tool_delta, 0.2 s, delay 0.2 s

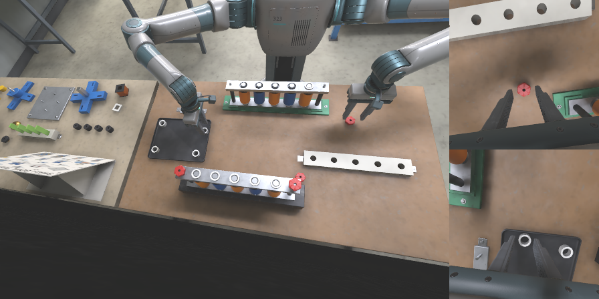R -224 796 452, 1 100 0, -16 0 -99, 43. L 388 787 443, 0 100 0, -99 0 16, 52. Base. Camera 844, -15 91 39, 99 16 0

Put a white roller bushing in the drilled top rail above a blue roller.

R496501503500499500500 L496500512500500483500 B500500500
